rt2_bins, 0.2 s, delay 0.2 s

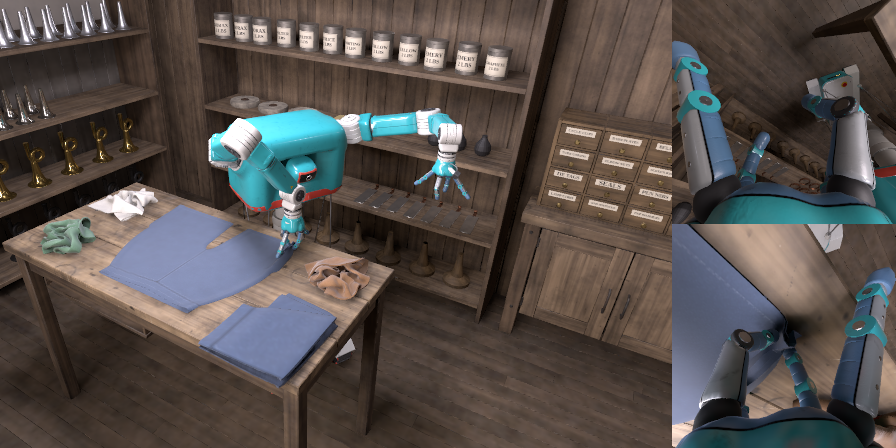R 304 -136 815, 0 0 -100, 89 46 0, 6, tips 0 -16 123, 93 0 111, 0 3 125, -93 0 111. L 541 322 1019, 0 0 -100, 42 -91 0, 55, tips 0 34 123, 95 0 110, 0 -34 123, -95 0 110. Base. Camera 1618 -844 1774, -72 48 -50, 54 84 3

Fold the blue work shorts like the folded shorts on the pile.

0 128 128 128 128 128 128 255 128 137 120 124 128 132 128 117 113 132 128 132 128 128 128 128 128 128 144 128 128 128 128 128 128 128 128 128 128 128 128 128 128 128
